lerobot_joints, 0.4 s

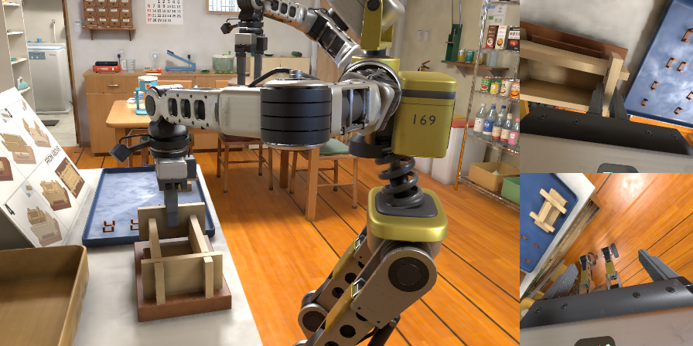R joints 128 50 -100 109 -61 101 -113, 374 -208 275, 0 0 -100, -14 -99 0, 110. L joints 109 75 -112 114 -88 84 -113, 380 346 82, 0 0 -100, 48 -88 0, 11. Torso joints 392. Camera 63 1058 423, 20 -93 -31, -98 -22 2
{"right_j1.pos": 128.4, "right_j2.pos": 50.5, "right_j3.pos": -100.5, "right_j4.pos": 108.5, "right_j5.pos": -60.7, "right_j6.pos": 100.7, "right_j7.pos": -113.2, "right_grip.pos": 100, "left_j1.pos": 108.5, "left_j2.pos": 75.4, "left_j3.pos": -112.1, "left_j4.pos": 114.2, "left_j5.pos": -87.8, "left_j6.pos": 84.3, "left_j7.pos": -113.4, "left_grip.pos": 10, "t1.pos": 392.0}

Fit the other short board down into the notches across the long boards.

{"right_j1.pos": 128.4, "right_j2.pos": 50.5, "right_j3.pos": -100.5, "right_j4.pos": 108.5, "right_j5.pos": -60.7, "right_j6.pos": 100.7, "right_j7.pos": -113.2, "right_grip.pos": 100, "left_j1.pos": 106.4, "left_j2.pos": 75.3, "left_j3.pos": -112.9, "left_j4.pos": 114.1, "left_j5.pos": -89.3, "left_j6.pos": 81.9, "left_j7.pos": -113.2, "left_grip.pos": 0, "t1.pos": 392.0}
